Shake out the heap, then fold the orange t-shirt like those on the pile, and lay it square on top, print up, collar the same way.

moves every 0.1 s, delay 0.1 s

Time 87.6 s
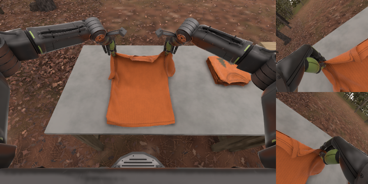C555 R539605388493600503501497600000t518553619i522562627m503552624r487549622l473551609e595558304 L468605389507600503499503400000t515458623i522449626m503453625r487453622l473451609e411546307 E500555

hold
hold
R500499500 L500499500
R500500501 L500500501
R499500501 L500500501
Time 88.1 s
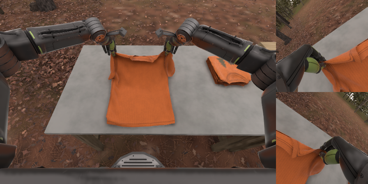C555 R539605388493600503501497600000t518553619i522562627m503552624r487549622l473551609e594558304 L468605389507600504499504400000t515458623i522449626m503453625r487453622l473451609e411546308 E500555

hold
hold
hold
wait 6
R500502501501500501500 L501501500500501499500
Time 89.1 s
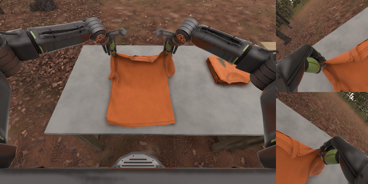C555 R539606389493600503501497600000t518553619i522562627m503552624r487549622l473551609e594558304 L468606389507600503499504400000t515458623i522449626m503453625r487453622l473451609e411546308 E500555

R499505503501499502500 L501505502500501498500
R498509505500499503500 L502509505501501498500
R496511507501498503500 L503511507501502497500
R495512507501498504500e494506502 L504513507501502496500
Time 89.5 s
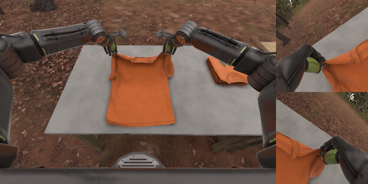C555 R538610391490599504499496600000t518553619i522562627m503552624r487549622l473551609e593561304 L469609392510599504497504400000t515458623i522449626m503453625r487453622l473451609e412549308 E500555

R495512506501498504500 L504512507501502496500
R495510506501498503500 L505511506501502496500
R494510505502498503500 L507510505502503497500
R492509504502497504500 L508509504502503497500
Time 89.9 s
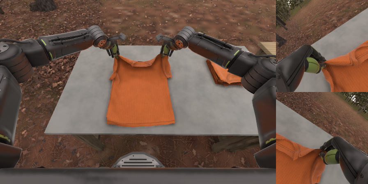C555 R536615394484599505496494600000t518553619i522562627m503552624r487549622l473551609e591563305 L472615395516599505494506400000t515458623i522449626m503453625r487453622l473451609e415554309 E500555

R491509504501497504500 L508508504501503496500
R491508504501497503500 L508509503501503496500
R492508504501497503500 L508508504501503497500e510506503
R493508504502498503500 L507509504501502498500
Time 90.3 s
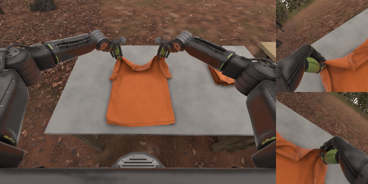C555 R532619397479598505492493599000t518553619i522562627m503551624r487549622l473551609e588567306 L476619397522598505490507401000t515458623i522449626m503453625r487453622l473451609e417557310 E500555

R495509504502499502500 L505509504502501498500
R497510504 L504510503
R497510504501500501500 L502510504502500499500
R498511503502500501500 L501511504502500499500
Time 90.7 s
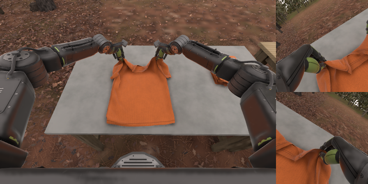C555 R530624399477597507491491599000t518553619i522562627m503551624r487549622l473551609e585570306 L477624400524597506489509401000t515458623i522449626m503453625r487453622l473451609e421561311 E500555

R499511503 L501511503
R499510505502500500500 L501510503502500500500
R500509505502500499500 L500508505502500501500
R501507505503501498500 L499507506502499502500
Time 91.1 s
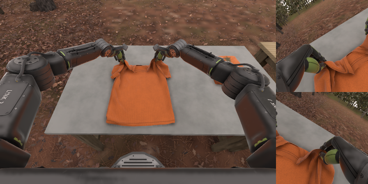C555 R530629402477597509491488599000t518553619i522562627m503551624r487549622l473551609e581573307 L478629402524597509489512401000t515458623i522449626m503453625r487453622l473451609e424565311 E500555

R503505506503502497500 L497505506503498503500
R506505507503503496500 L494505506503497504500
R507504507503503496500 L493504507503497504500
R507503507503503495500 L492503507503497505500
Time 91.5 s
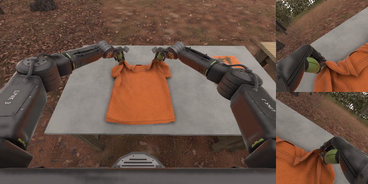C555 R532632405482597514493485599000t518553619i522562627m503551624r487549622l473551609e578574307 L476632406518597513492515401000t515458623i522449626m503453625r487453622l473451609e428566312 E500555

R508502507503504495500 L492502507503496505500
R507501507503504495500 L493502506503496505500
R506501506503503495500 L493502506503497505500
R507501506503503495500 L493501506503497505500
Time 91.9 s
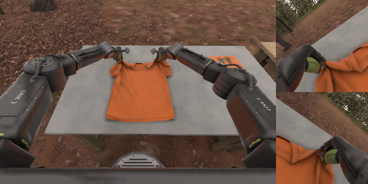C555 R535634409490598518497481598000t518553619i522562627m503551624r487549622l473551609e575574308 L472634410510598518495518402000t515458623i522449626m503453625r487453622l473451609e431567312 E500555

R507501507502503495500 L493501506503497505500
R506501506502503495500 L494500505502497505500
R506500505502503495500 L494500504502497505500
R504500503502502497500 L495499503502498504500
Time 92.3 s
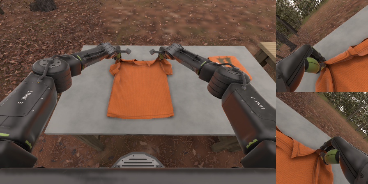C555 R539635412498598521500479598000t518553619i522562627m503551624r487549622l473551609e571574309 L469634413502598521498521402000t515458623i522449626m503453625r487453622l473451609e436568313 E500555

R503499501501502498500 L497499501501499502500
L498499499501499501500
L500499498
hold
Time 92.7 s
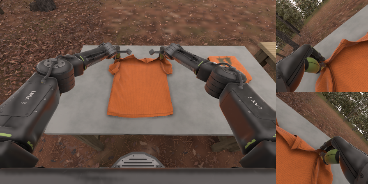C555 R540635413500598522501478598000t518553619i522562627m503551624r487549622l473551609e569574310 L468635414500597522499522403000t515458623i522449626m503453625r487453622l473451609e437568313 E500555

hold
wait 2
L500498497
L500498496
hold
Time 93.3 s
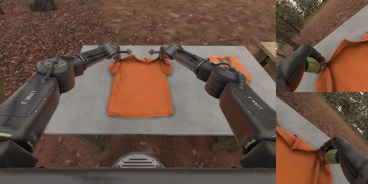C555 R539635413500598522501478598000t518553619i522562627m503551624r487549622l473551609e569574310 L468635414500597523499523403000t515458623i522449626m503453625r487453622l473451609e437568313 E500555

hold
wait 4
Rt503526482 L500498499t506460475
R500499499501500500500t502517490i497475489m501496497r500503500l499502500 Lt504468483i496521489m501508495r500498500l499498500
R500499501502500500500t499497501i498488495m501503500r500508500l499507500 L500498500501500500500t501490496i498504497m501496499r500492500l500494500
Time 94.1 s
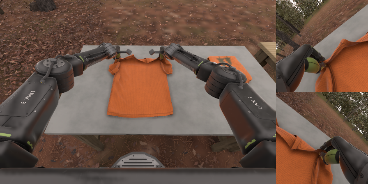C555 R540635413500597522501478597000t518553619i523562627m503551624r487549622l473552609e569574310 L468635414500597523499523403000t515458623i522449626m503453625r487453622l473451609e437568313 E500555

R500498502502500500500t496482505i497498498m500508501r500511500l500507500 L500498502502500500500t500502500i498498499m501493500l500493500
R500498503502500500500t495477505i494502498m500512502l500509500 L500498503503500500500t500513501i499486500m501486501r500488500l500487500
R500498504503500500500t496477505i497501498m500511502r500506500l500507500 L500498503503500500500t500511502i499494499m502490501r500494500l499493500
R499498504503500500500t498486502i499506500m500508501r500507500l500508500 L500498503503500500500t500514501i499489499m501487500r500490500l500490500
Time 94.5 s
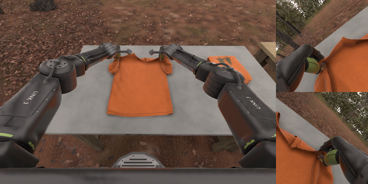C555 R540635415500597525501475597011t515535624i521561625m504561625r487560622l472561609e567575310 L468635416500597525499525403008t515464624i521440626m503442625r487442622l472440609e440569313 E500555

R499498504503500500500t500494500i500506500m500505500r500507500l500508500 L500499503503500500500t500505500i500497499m501495500r500494500
R500498503503500500500t501497500i500506501m500504500r500506500l500507500 L500499503503500500500t500506500i500494500m500494500r500492500l501492500
R500499502503500500500t501497500i500505501m500504500r500506500l500506500 L499498502503500500500t500504500i500496501m500496500r500494500l500494500
R500498502503500500500t500496500i500504500m500504500r500505500l500505500 L500497501503500500500t500505500i500495501m499495500r500494500l500494500
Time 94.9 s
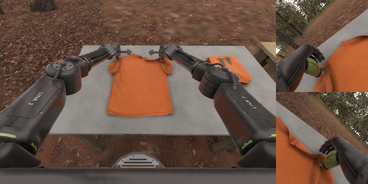C555 R540635418500596529501471596027t515526624i521568625m504568625r487568622l472570609e564575310 L468635419500596529499529404025t515473624i521433625m505433625r487433622l473431609e443571312 E500555

R500498501503500499500t500496500i500504500m500504500r500504500l500504500 L500497501503500500500t500505500i500496500m500496500r500496500l500495500
R500496500504500500500 L500496500504500500500i500497500m500497500r500497500
R500494499504500500500t500497500i500503500m500503500r500503500l500503500 L500494498504500500500t500504500i500497500m500497500r500497500l500497500
R500491499503500500500 L499491498504500500500
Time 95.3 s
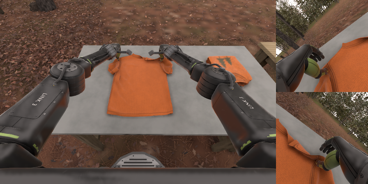C555 R540634420500594534501466594036t515522624i521572626m504572625r487573622l472575609e564576310 L468634420500594534499534406036t515479624i521428626m504428625r487427622l473425609e443571312 E500555

R500488498503500500500t500497500i500503500m500503500r500503500l500503500 L498488498504500500500t500503500i500497500m500497500r500497500l500497500
R500485498504500500500e510493501 L499485498503500500500
R501484498504500500500t500497500i500503500m500503500r500502500l500502500e509493501 L499484498503500500500t500503500i500497500m500497500r500497500l500497500e491490503
R501484499 L499484498
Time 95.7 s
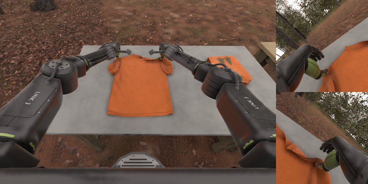C555 R540629420501592539501461592042t515519624i521575625m504576625r487576622l472578609e569573310 L468629421500592539499539408042t515482624i521425626m504425625r487424622l472422609e438568313 E500555

R502485498501500500500r500502500l501502500 L498484498501500500500
R502483496r500501500 L498484496
R503482493499499500500t500499500r500501500l500501500 L496483493i500499500
R505481490498499501500 L495481489498501499500
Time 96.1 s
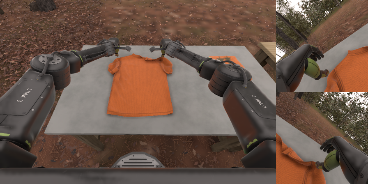C555 R541622420501592540501460592045t515517624i521577625m504577625r487578622l473580609e574570309 L467622420500592540499540408045t515483624i521423626m504423625r487422622l472421609e432563313 E500555

R507479486497498501500i500501500 L493479486496502499500m500499500l500499500
R509477483496498501500 L491477483495502498500
R510476481494498502500m500501500r500501500 L490476481495503498500t500501500r500499500
R510476479494497502500 L488476479494503498500e475477494
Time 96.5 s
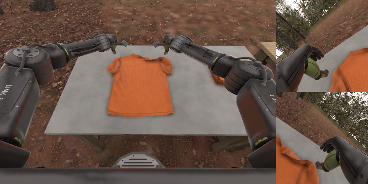C555 R544614414498593535499464593046t515516624i521578625m504577625r487578622l472580610e586565307 L464613414503594535497535406046t515484624i521423626m504422625r487422622l472420609e420555311 E500555

R510476478494497502500t500499500l500501500e524483491 L488477478493503498500i500499500l500499500e477476493
R511477478493497502500e521481491 L488477478493503498500e479479491
R511476479494497502500i500501500r500501500e519481492 L489476479494503498500m500499500r500499500
R511480479494497502500e517487492 L489481479494502499500
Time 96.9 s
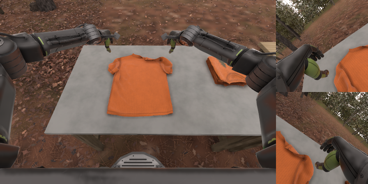C555 R548604405494596527496473596048t514516624i521578625m504578625r487579622l472581610e596557303 L459604406507596527494527404047t514484624i521422626m504422625r487422622l472419609e409546307 E500555

R510481480494497502500t501499500m500501500 L490481480494502498500t501501500i500499500
R509483483495498501500 L491483483495502498500
R507487485496499501500l500501500 L493487486496502499500l500499500
R504489490497499501500t500499500 L495490490497501499500t500501500
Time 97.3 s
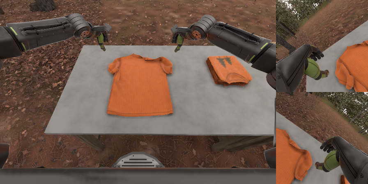C555 R553597397491598519493480598049t515515624i521579625m504579625r487579622l472581610e603553299 L455596398510598519491520402049t515485624i521421626m504421625r487421622l472419609e403541303 E500555

R503493493498499501500 L496493493498501499500
hold
hold
R500499499
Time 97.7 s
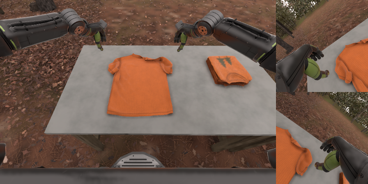C555 R554594395490598517492482598050t515514624i521579625m504579625r487579622l472582610e604553298 L454594396511598517490518402049t515486624i521421626m504421625r487421622l472418609e401540302 E500555

hold
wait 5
B504500500
B513500500
L500500501 B525500500
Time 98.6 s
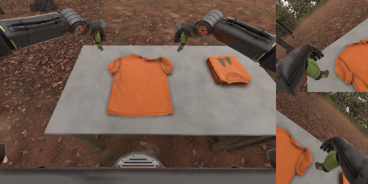C555 R554594395490598517492482598050t515514624i521579625m504579625r487579622l472582610e604553300 L454594396511598517490518402050t515486624i521421626m504421625r487421622l472418609e401540304 E500555

R500502503499500500500 B534500499
B536500499
B531500500
R499496496 B519500500
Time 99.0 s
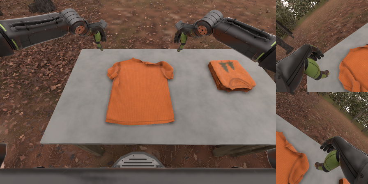C555 R554595395490598516492483598050t515514624i521579625m504579625r487579622l472582610e604553299 L454595396511598516490517402050t515486624i521421626m504421625r487421622l472418609e402540302 E500555

hold
hold
hold
hold
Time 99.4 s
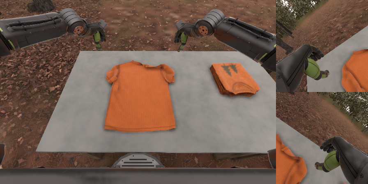C555 R554593394490598517492482598050t515514624i521579625m504579625r487579622l472582610e605552298 L454593395511598517490518402050t515486624i521421626m504421625r487421622l472418609e401540301 E500555

hold
hold
hold
hold
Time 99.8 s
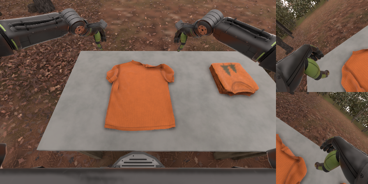C555 R554595395490598516492483598050t515514624i521579625m504579625r487579622l472582610e604552297 L454595396511598516490517402050t515486624i521421626m504421625r487421622l472418609e401540301 E500555

hold
hold
R498501500 L500500499m500499500r501499500
R495503500501500500500 L500501499500501500500t500501500i500499500
